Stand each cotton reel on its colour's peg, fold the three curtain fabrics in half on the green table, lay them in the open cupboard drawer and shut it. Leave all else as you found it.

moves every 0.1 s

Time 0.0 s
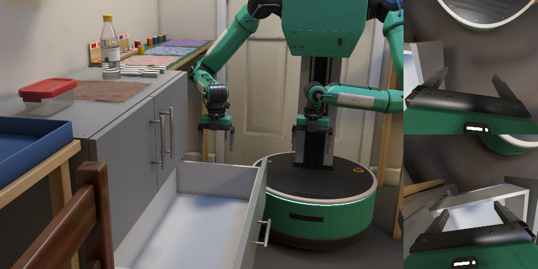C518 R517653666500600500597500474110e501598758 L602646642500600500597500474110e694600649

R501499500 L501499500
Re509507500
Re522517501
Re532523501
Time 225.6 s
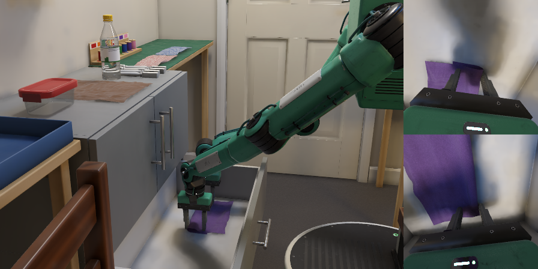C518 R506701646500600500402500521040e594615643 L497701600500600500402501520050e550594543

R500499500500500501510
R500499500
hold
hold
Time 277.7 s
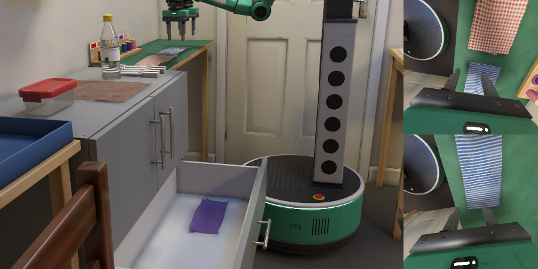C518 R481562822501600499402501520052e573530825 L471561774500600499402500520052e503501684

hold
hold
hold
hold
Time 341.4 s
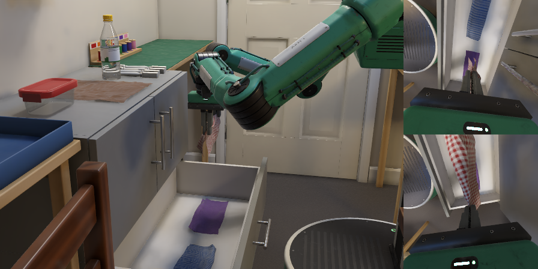C518 R516612637500600500402500521003e599588668 L508612590500600500402500520004e534564500

R501518500e499520500 L501518500e499520501
R501519500e498520500 L501519500e500520501
R501520500e499520500 L500520499e500521501
R501518500e498520500 L500518499e500520501
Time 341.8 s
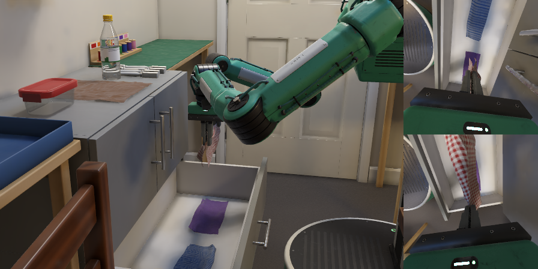C518 R517621637500600500402500521003e599597668 L508621590500600500402500520004e534573500

R500514500e497519500 L501515500e498519501
R500511500e497516500 L501511500e498515501
R501507500e498510500 L501507499e499510501
R501503499
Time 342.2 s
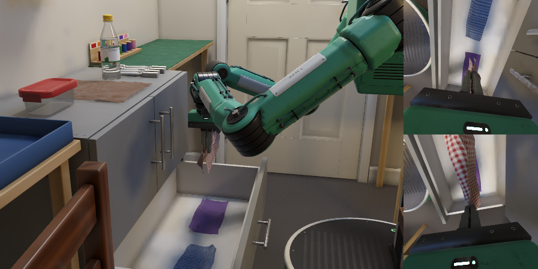C518 R516626637500600500402500521003e599604668 L508627590500600500402500520004e534580500

hold
R501500500
L500501500
hold
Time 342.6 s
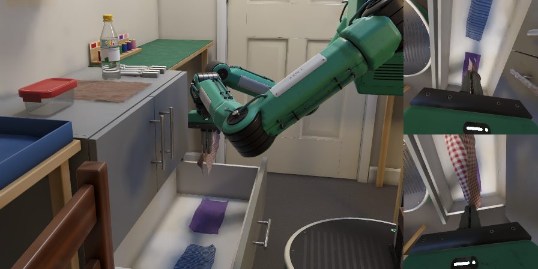C518 R516627637500600500402500521003e599604668 L508627590500600500402500520004e534580500

hold
hold
hold
hold
R500503500 L501502500
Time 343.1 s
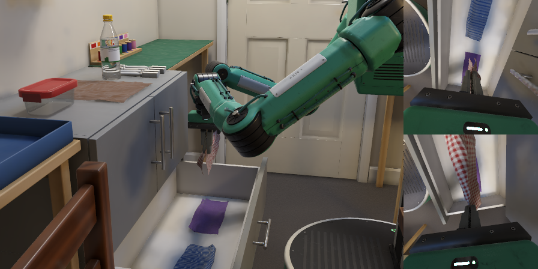C518 R516627637500600500402500521003e599604668 L508627590500600500402500520004e534580501

R500506500500500501500 L500506500500500501500
R499510500 L499511500
R498513500501500502500 L498513500501500501500
R497517501501500502500 L497517500501500502500
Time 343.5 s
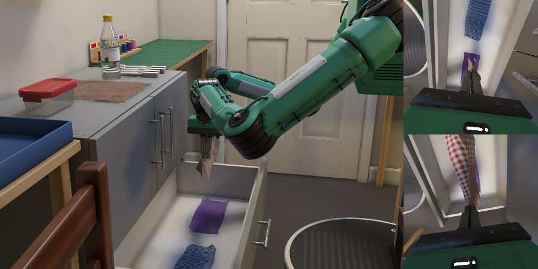C518 R516632637498600501402498521003e600605668 L507632590498600501402498520004e535581501

R497519501501500502500 L497519500500500503500
R498521501501500502500 L497521501500500503500
R498521501500500503500 L497521500501500502500
R497520501500500503500 L497520500501501502500
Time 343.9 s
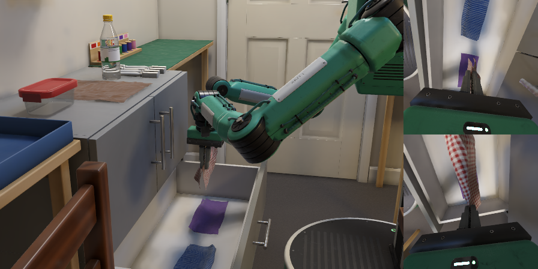C518 R514641637494600501402494521003e603606667 L505641591495600501402495521004e537584501

R497520501501500502500 L496520500501500503500
R497520501501500502500 L497521501501500503500
R497520500501500503500e503501500 L497521500
R497520500 L497520500500500502500
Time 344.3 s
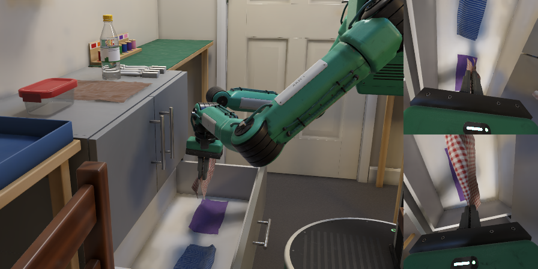C518 R512650638491600502403491521003e605607667 L503651591492600502403492521004e539586502

R497520501500500502500 L497520501500500503500
R496520501500500503500 L497520501501500503500
R495520502501500503500 L496520501
R494519502501500503500 L493519501501500503500
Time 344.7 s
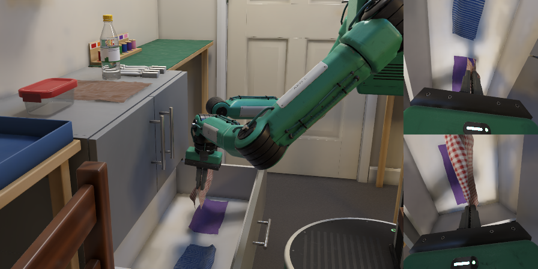C518 R510660638488599503403488521003e606608665 L501660592488599503403488521004e541589504

R492519502501500503500 L491518501
R491518502501500503500 L490518502501500503500
R490517503501500503500 L490518502501500503500
R489517503501500503500 L490518502500500504500
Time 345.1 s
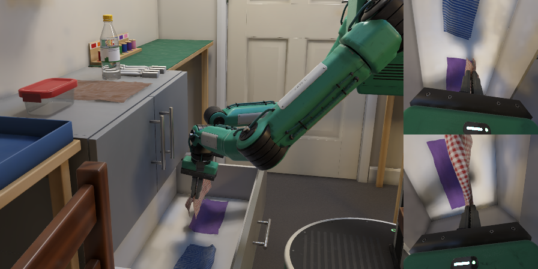C518 R506668639484599504404484521003e605609663 L497668592484599504404484521004e543590507

R490518502501500504500 L489517502500500504500
R491518502 L491518502501500503500
R493518502500500503500e494499498 L493518501501500502500
R499517501500500502500 L499518500
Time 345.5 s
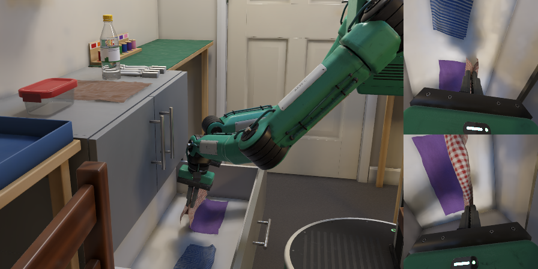C518 R502676640480598504404480521003e603608661 L493677593480598504404480521004e544592512

R507517499500500500500 L506517499
R514513497500500498500 L514514496500500499500
R518509495500500498500 L518510494499500498500
R520508495500500498500 L520508494499500498500
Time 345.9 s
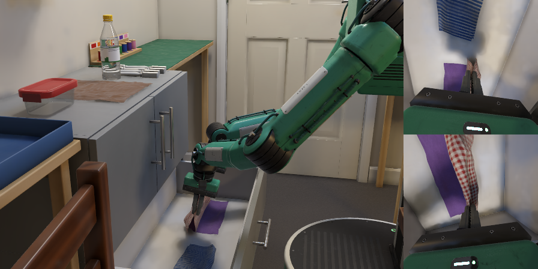C518 R508682638482598504404482521003e606610660 L499682592482598504404482521004e547595512

R520509496500500497500 L520508495499500497500
R520511496499500496500 L520510495499500496500
R519512496499500496500 L518512495499500496500e504503500
R518513496499500496500 L518513495499500495500
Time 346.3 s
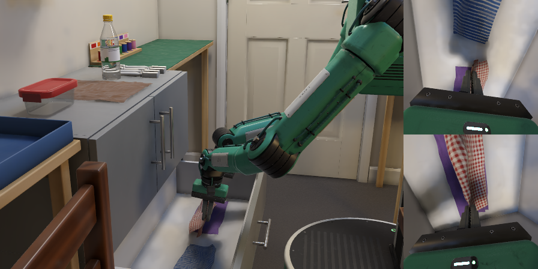C518 R516687637488599503403488521003e611612660 L507688590488599502403487521004e550597510

R517514496499500495500 L517513495499500495500
R517514496499500495500 L517514496499500495500
R516514496499500495500 L516514496499500495500
R514513497499500495500e499500499 L514513496499500495500
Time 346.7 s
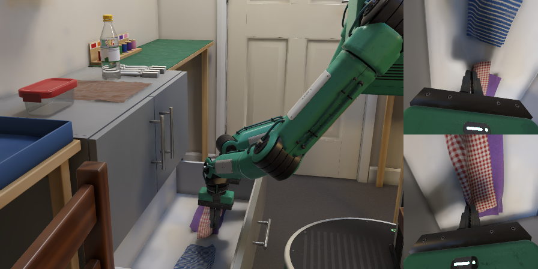C518 R523694635496600501402495521003e613613658 L514694589496600501402495521004e552599511

R511511497499500496500 L512512496499500496500
R508508498499500497500 L508509497499500497500
R506506499 L506505498499500498500
R503502500500500499500 L503502499
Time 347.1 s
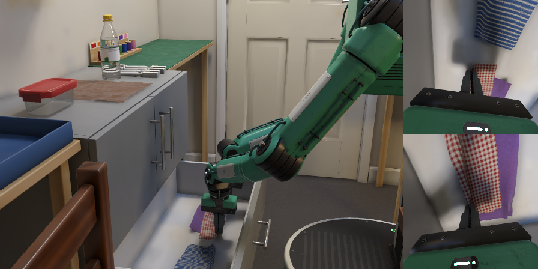C518 R526698635499600500402499521003e612613658 L517698588500600500402500521004e554600513

R502500500
hold
hold
R501499500500500499509 L501499500500500499510
R503499499500500498521 L503499499499500498521
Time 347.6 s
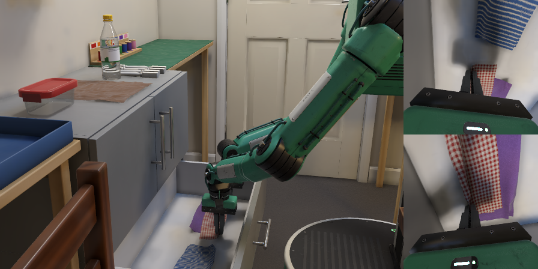C518 R527698635500600500402500521011e612613658 L518698588500600500402500521007e554600513

R504499498499500497500 L505499499499500497500
R506499498499500496510 L507499499499500495509
R508498498499500494500 L508498498499500494500
R509498498498500493500 L508497498499500494500
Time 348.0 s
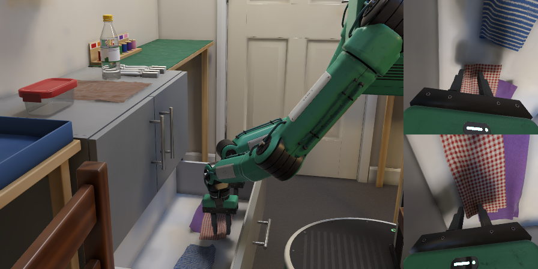C518 R529697634507600499402507521034e611613657 L520698587507600499403507521034e554600514

R508497498498500494500 L508498497498500494500
R507497498499500494500 L508498498498500493500
R506497498499500494500 L506497499499500494500
R505497499499500495503 L505496499499500495503
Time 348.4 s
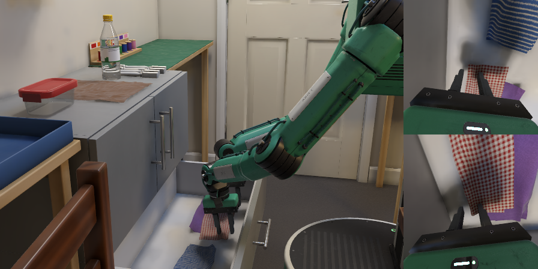C518 R532697633516599497404517521034e609612656 L523697587516599497404517521034e554600515

R504496499499500496500 L504495499499500497500
R503494499 L502494500500500498500
R501491499 L500492499500500500500
R499489500500500501500 L499489499500500501500
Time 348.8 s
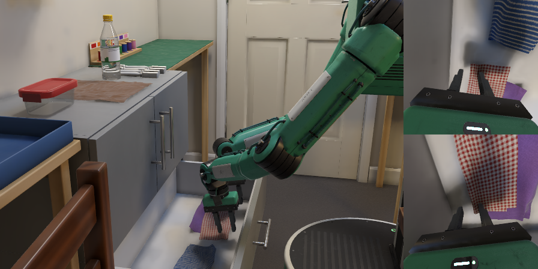C518 R533694633520598496404520521037e609612657 L524695586520598496404520521037e553600515

R496486501501500503500 L497485501501500503500
R495483502501500504500 L494482501501500504500
R492479502501500506500 L492479502501500505500
R490476502502500507500e504498510 L491477502501500506500
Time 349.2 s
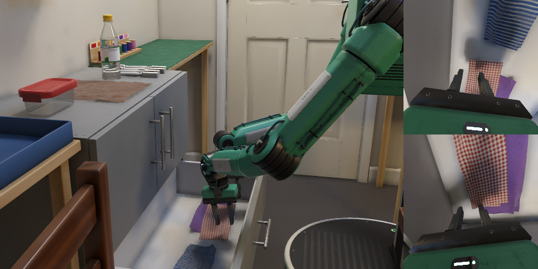C518 R531687634514599497403514521037e612612659 L522687587514599497403514521037e551599510

R489475502502500507500 L490476502502500507500
R490477503502500506500 L490477503502500507500
R491480502501500505500 L490480502501500506500e491493493
R493484501501500505500 L493484502501500505500
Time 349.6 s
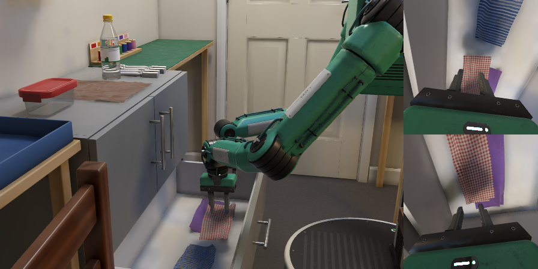C518 R526678635504600499402505521037e613612663 L517678588504600499402504521037e548596506

R496490501 L496491500
hold
hold
hold
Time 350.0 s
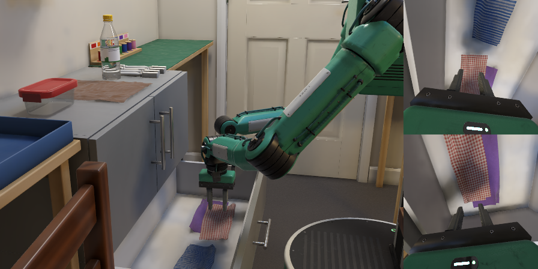C518 R525675635502600500402502521037e613612663 L516676588502600499402502521037e548595504

R501497500 L501495500500500501497
R501494500500500500503 L502489499501500501494
R501490500 L502483498501500502500
R502488500500500501503 L501478498501500502496
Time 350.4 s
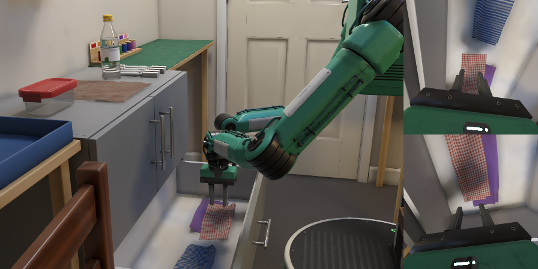C518 R526673635502600500402502521043e613612664 L517671588499600500402499521027e547595502

R502485500 L501473498500500503500
R502483500500500500504 L502469498501500504496
R502482500 L503468496501500504500
R502482501500500500503 L504469495501500504495
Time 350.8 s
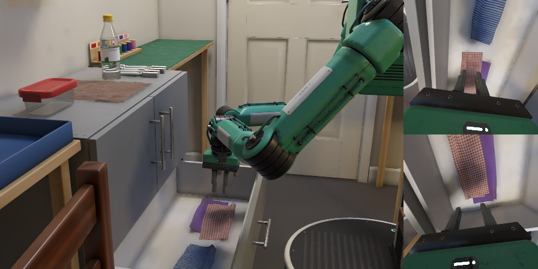C518 R526666635501600500402501521050e614611665 L518658586494600502402494521018e545592497

R502482501 L508473494502500506500
R502482501500500501504e499497506 L513478492502500509496
R502482501e499497506 L518486488502500512500
R502482501501500500503e498498504 L521492486503500514497
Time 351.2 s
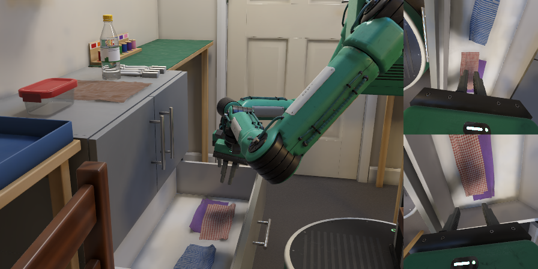C518 R527658636500600500402500521057e615610667 L524650582479598505405478521011e546591489

R503482500e498498503 L523495485504500514500
R504482500500500500505 L523495485504500515500
R505483501 L523495485503500515500
R507484502500500501509 L524495485503500514496
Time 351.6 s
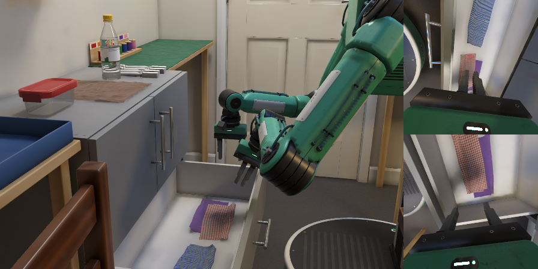C518 R529651636500600500402500521070e615610669 L534647576458590509412457519004e553593479

R509485502 L523495485503500514500
R511486501500500500507 L523495485504500515495
R512487501 L522498485504500515500e516504485
R513487502500500500509 L521501485503500515500e515505487
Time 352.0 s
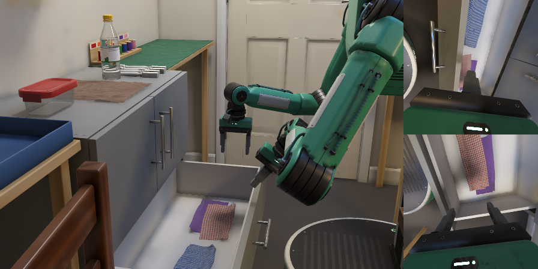C518 R533645637500600500402500521086e618610671 L543646570439578514424438516000e561596472

R514488503 L519508486503500515500e517506489
R514489502500500499507 L517514486503500514500
R514489502 L514520487503500513500
R514489502500500500508 L511524488503500513500
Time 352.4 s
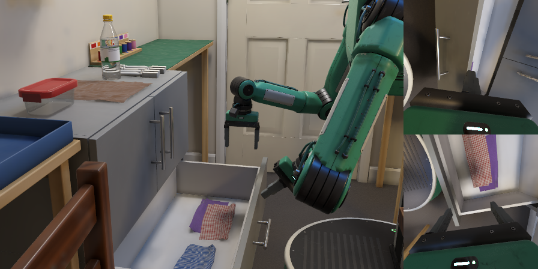C518 R539640638500600500402500521102e622610673 L550653564424563516438423513000e569598467

R514488502 L507526491503500512500
R513489502500500500506 L503527494502500510500
R512490502e505496510 L499525497501500507500
R510492501e503494513 L496521500501500504500
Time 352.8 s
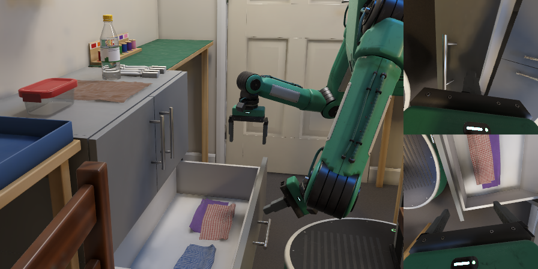C518 R545636640500600500402500521108e625609676 L551665562417552518449415511000e575602468

R508493501e501494512 L495516501501500503500
R506495501e500495510 L496511501
Re500496507
L500501500
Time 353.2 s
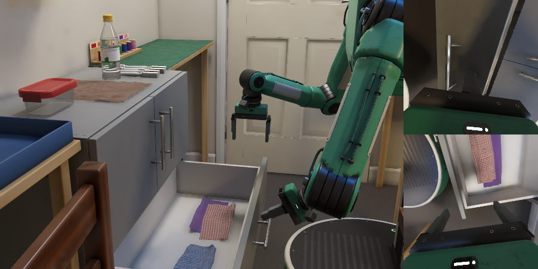C518 R547634640500600500402500521108e626607681 L549669563416550518451414511000e575603470

hold
R501499500
L500499500
L497499501
L494499501
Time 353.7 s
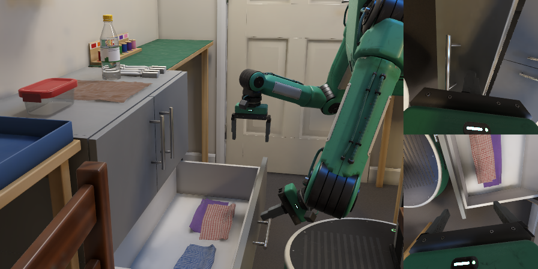C518 R547634640500600500402500521108e626607681 L549669563416550518451414511000e575603471

L493499502
L492499502e493498502
L492499502e493498503
L493500502
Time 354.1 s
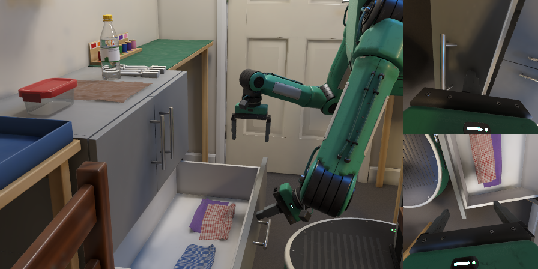C518 R547634640500600500402500521108e626607681 L546669563416551518451414511000e573602471

L492500502
L491500502
L490500502
L490500503
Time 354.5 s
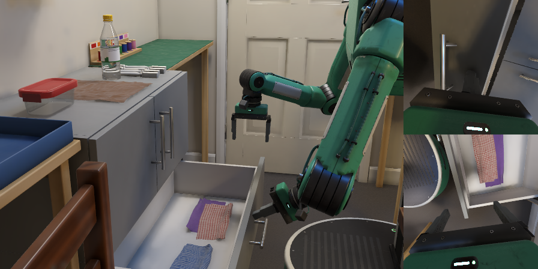C518 R547634640500600500402500521108e626607681 L543669564416550518451414511000e572602472

L489500503
L488500503
L486500504
L483500504
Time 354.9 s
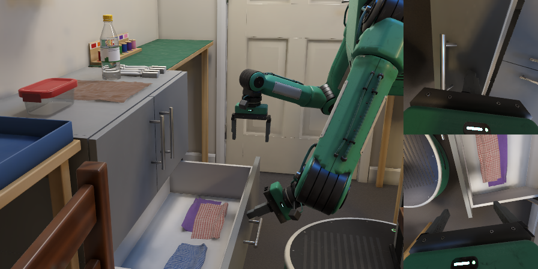C518 R547634640500600500402500521108e626607681 L538669565416550518451414511000e570601472

L480500505
L479500506e488496506
L478500506
L478500506
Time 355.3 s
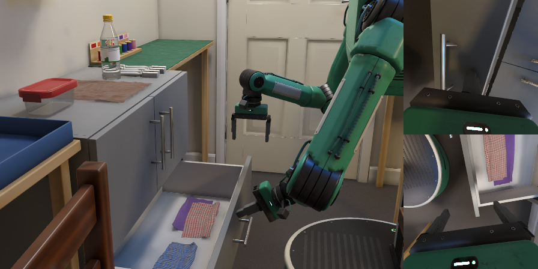C518 R547634640500600500402500521108e626607681 L530669567416550518451414511000e566600474

L478500506
L479499505
L479499505
L478499506
